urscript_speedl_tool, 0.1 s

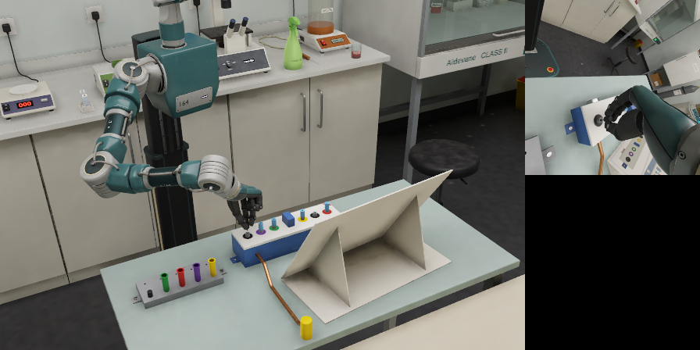R -74 855 1258, 18 98 -12, 43 3 90, 5, tips 15 36 124, 24 56 126, 6 54 126, -10 43 56, -22 42 51. Base. Camera 968, -2 49 87, 100 4 0

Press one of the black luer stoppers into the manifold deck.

speedl(in_tool([0.007, -0.004, 0.025, 0.00, 0.00, 0.00]), a=5)
rq_move(255)
set_thumb([0.006, 0.012, -0.008])
set_index([0.000, 0.000, 0.000])
set_middle([0.003, -0.013, -0.005])
set_ring([0.000, 0.000, 0.000])
set_little([0.000, 0.000, 0.000])
set_base([0.000, 0.000, 0.00])
